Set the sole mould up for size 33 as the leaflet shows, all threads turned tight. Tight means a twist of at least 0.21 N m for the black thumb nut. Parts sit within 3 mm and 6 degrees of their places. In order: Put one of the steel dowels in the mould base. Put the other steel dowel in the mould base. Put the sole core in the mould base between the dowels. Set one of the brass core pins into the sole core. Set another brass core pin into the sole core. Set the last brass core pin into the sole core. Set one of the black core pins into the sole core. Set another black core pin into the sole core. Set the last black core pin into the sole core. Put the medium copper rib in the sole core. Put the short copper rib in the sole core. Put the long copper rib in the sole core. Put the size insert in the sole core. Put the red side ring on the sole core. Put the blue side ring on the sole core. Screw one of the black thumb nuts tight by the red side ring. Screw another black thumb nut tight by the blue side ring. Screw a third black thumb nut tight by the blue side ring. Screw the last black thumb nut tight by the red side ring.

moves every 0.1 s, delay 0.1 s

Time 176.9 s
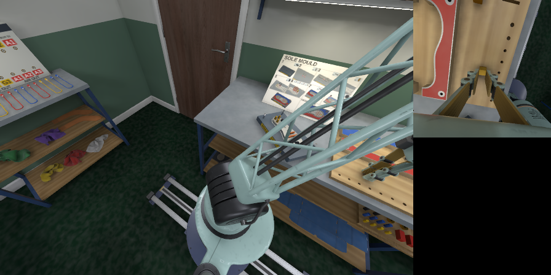C551 R674640314500600500450500413021e603463299

hold
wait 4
R500500500500500500517
hold
hold
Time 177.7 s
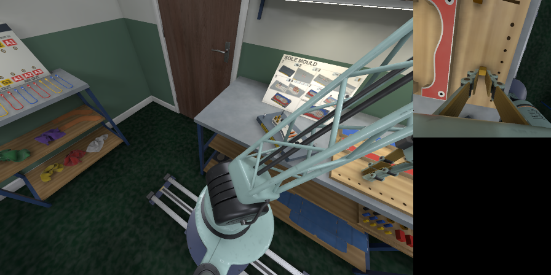C551 R674640314500600500450500413024e603463299

hold
hold
hold
R500490500
R500481500500498501500
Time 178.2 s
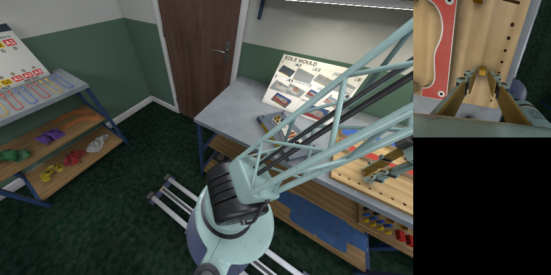C551 R674640314500600500450500413038e602462298

R501482501502494504500
R503491502504489507500
R503497503504486509500
R502498504504485510500
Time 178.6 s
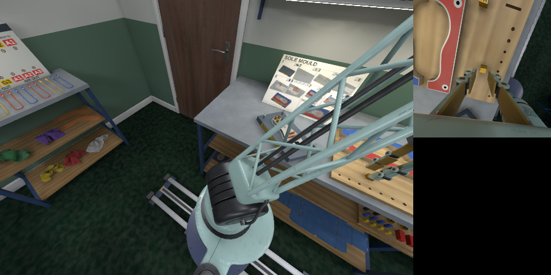C551 R675633314493600503461500408038e603463297

R502499503503486511500
R502500502503486511500
R503500503503486511500
R503500502502485511500
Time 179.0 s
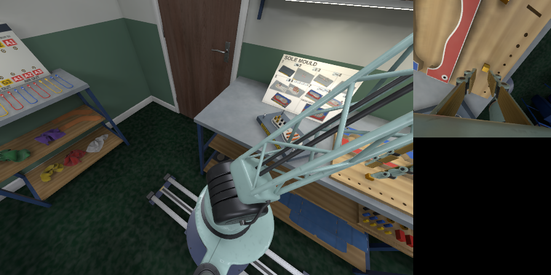C551 R676632316477597504482500402038e613469298

R502500502501485511500
R502500503500486511500
R502500503499486511500
R503500503499485511500
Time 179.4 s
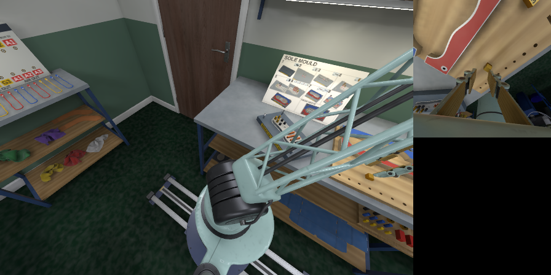C551 R677632317462592498504500400038e623478302

R503499503498485511500
R502500502498485511500
R502500502497486511500
R503499502496486511500
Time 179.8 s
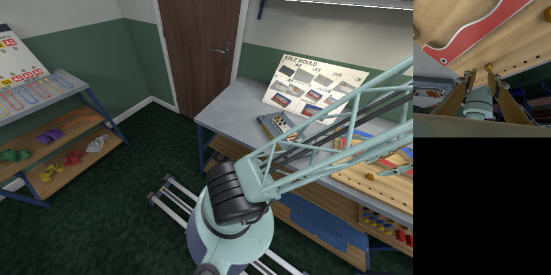C551 R678631318449585487526501404038e632487309

R503500503495485510500
R502500502495485510500
R502499503494485510500
R503500502494485510500
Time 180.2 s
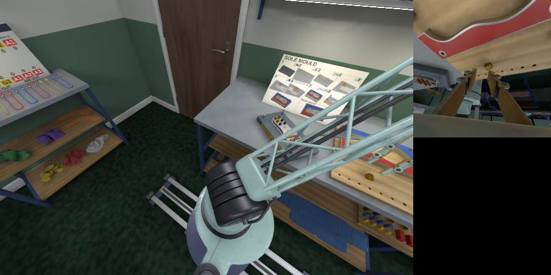C551 R679631319442576470547500412038e639497318

R502500503493485509500
R502500502493485509500
R502499503492485508500
R503499502492484508500
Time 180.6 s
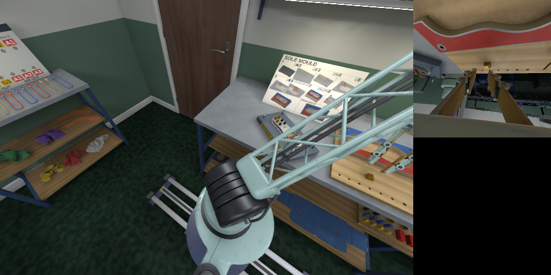C551 R681630320442564451565501424038e642506329

R503499502491484508500
R503499502491485507500
R503500503491486506500
R503502502492486505500
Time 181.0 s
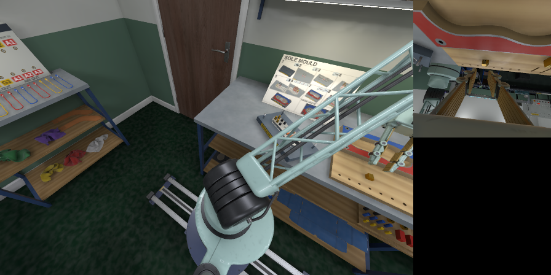C551 R682629321448551432580500440038e642513341

R502510502494490503500
R500515501496495502500
R500512500
hold
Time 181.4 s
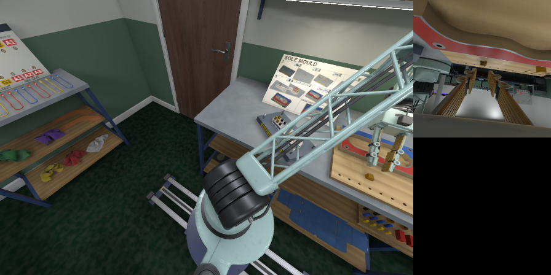C551 R682634321455543422587500450038e643518347

hold
hold
hold
hold
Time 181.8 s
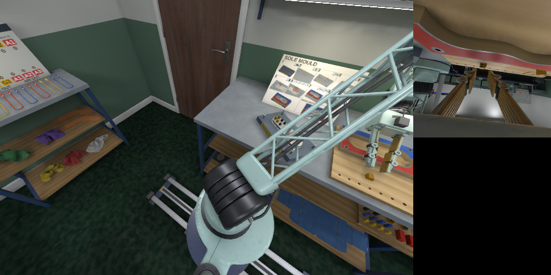C551 R683634321455543422587500450038e643518347

hold
R499504497
R497508494
R496510492500501500500
R495510492
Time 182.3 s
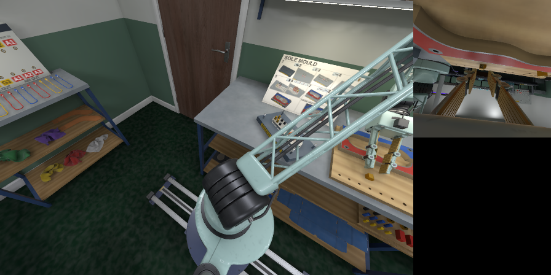C551 R682636320455543422586500450038e644519346

R496510492
R496509494
hold
R499501499
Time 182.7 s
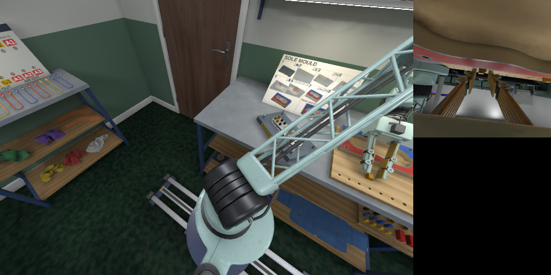C551 R680641317454543422586500449038e645520345

hold
hold
R500500500501500500462
hold
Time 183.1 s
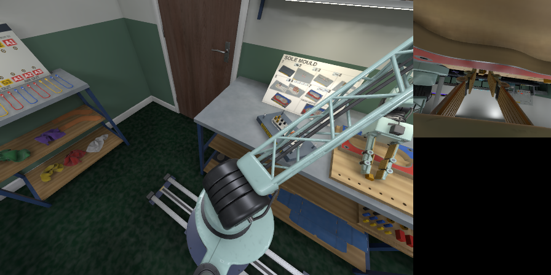C551 R680641316454544422586500449038e645519345

hold
hold
hold
hold
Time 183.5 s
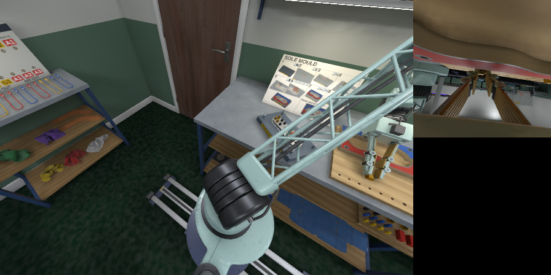C551 R680640316454544423586500449023e645519344

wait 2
R500490500500500499500
R500482500502500498500
R500484499508500495500
R500493497513500493500
